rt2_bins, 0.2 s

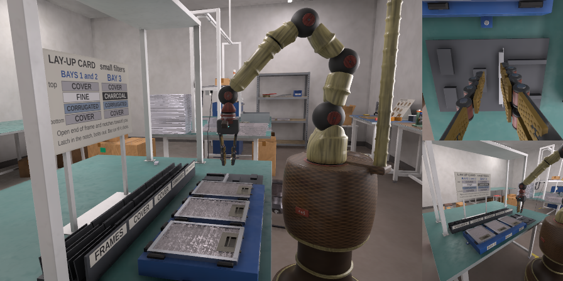R 351 -273 859, 0 1 -100, 64 -77 0, 25. Base. Camera 1150 582 1152, -63 -76 -17, -77 64 -2

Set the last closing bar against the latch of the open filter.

0 121 111 114 127 127 124 206 128 128 128
